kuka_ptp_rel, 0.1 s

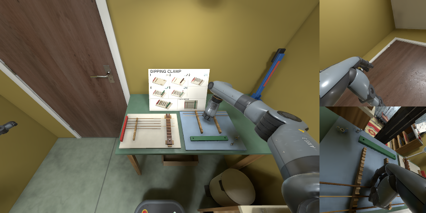R joints 59 45 -61 49 97 -87 -144, 649 -334 29, 33 1 -95, -83 47 -28, 0, tips 17 39 108, 24 52 110, 6 44 75, -13 40 66. L joints -63 18 43 139 -104 -12 -121, 340 484 393, 99 -10 10, -8 -97 -24, 96, tips 17 13 122, 29 -106 123, 6 -107 125, -18 -107 121. Torso joints 712. Base. Head 0 46. Camera 156 0 648, 69 0 -73, 0 -100 0

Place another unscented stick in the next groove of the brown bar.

R: PTP_REL {A1 -0.08, A2 1.04, A3 0.28, A4 1.73, A5 0.14, A6 -0.34, A7 0.83}
R: SET_thumb({thumb_x -0.2, thumb_y 2.4, thumb_z -0.8})
R: SET_index({index_x 0.6, index_y -2.9, index_z -2.5})
R: SET_middle({middle_x 0.0, middle_y 0.0, middle_z -2.1})
R: SET_ring({ring_x 0.1, ring_y 0.0, ring_z -2.1})
L: PTP_REL {A1 -0.15, A2 0.07, A3 0.03, A4 0.01, A5 -0.03, A6 -0.12, A7 0.17}
